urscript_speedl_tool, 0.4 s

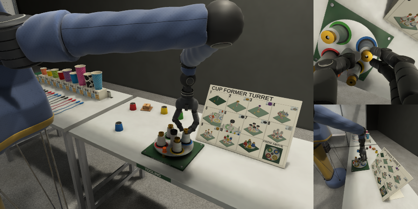R 141 584 1014, 0 100 0, 99 0 -17, 20, tips 0 -22 177, 15 20 178, -15 20 178. Base. Camera 710, -1 40 91, 100 2 0

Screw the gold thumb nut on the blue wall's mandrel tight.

speedl(in_tool([0.003, 0.000, 0.000, 0.01, 0.00, 1.59]), a=5)
rq_move(250)
set_thumb([0.000, 0.019, -0.009])
set_index([0.000, -0.017, -0.008])
set_middle([0.000, -0.011, -0.006])
set_base([0.000, 0.000, 0.000])
